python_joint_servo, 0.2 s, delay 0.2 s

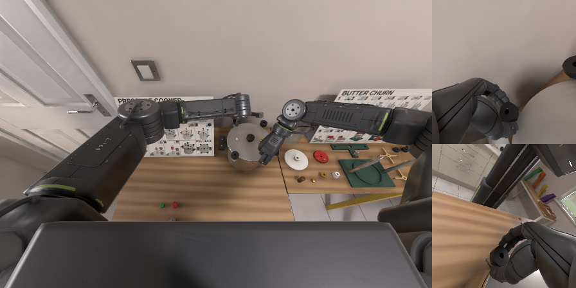R joints 86 56 -111 105 120 -70 -102, 380 -203 164, 1 1 -100, -75 67 0, 34, tips 13 16 104, 20 63 105, 5 62 105, -8 33 50, -18 33 45. L joints 74 1 -94 73 39 -72 83, 572 -96 163, -1 -1 -100, -100 0 1, 34, tips 13 -17 104, 20 -63 106, 5 -63 105, -8 -35 49, -18 -34 45. Torso joints 873. Base. Head 0 58. Camera 124 -2 678, 53 0 -85, 0 -100 0
right.servo_j([1.499, 0.971, -1.931, 1.826, 2.103, -1.217, -1.783])
right.gripper.move(0.034)
right.move_thumb(0.013, 0.016, 0.104)
right.move_index(0.020, 0.063, 0.105)
right.move_middle(0.005, 0.062, 0.105)
right.move_ring(-0.008, 0.033, 0.050)
right.move_little(-0.018, 0.033, 0.045)
left.servo_j([1.289, 0.017, -1.649, 1.270, 0.682, -1.264, 1.440])
left.gripper.move(0.034)
left.move_thumb(0.013, -0.017, 0.104)
left.move_index(0.020, -0.063, 0.106)
left.move_middle(0.005, -0.063, 0.105)
left.move_ring(-0.008, -0.035, 0.049)
left.move_little(-0.018, -0.034, 0.045)
torso.move(0.873)
base.move(0.000, 0.000, 0.000)
head.move(-0.001, 1.012)

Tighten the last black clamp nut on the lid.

right.servo_j([1.515, 0.929, -1.951, 1.799, 2.111, -1.270, -1.857])
right.gripper.move(0.025)
right.move_thumb(0.013, 0.021, 0.104)
right.move_index(0.020, 0.057, 0.105)
right.move_middle(0.005, 0.058, 0.105)
right.move_ring(-0.008, 0.034, 0.056)
right.move_little(-0.017, 0.033, 0.051)
left.servo_j([1.297, -0.021, -1.663, 1.239, 0.675, -1.333, 1.546])
left.gripper.move(0.024)
left.move_thumb(0.012, -0.021, 0.104)
left.move_index(0.020, -0.057, 0.106)
left.move_middle(0.005, -0.058, 0.105)
left.move_ring(-0.008, -0.034, 0.056)
left.move_little(-0.018, -0.033, 0.050)
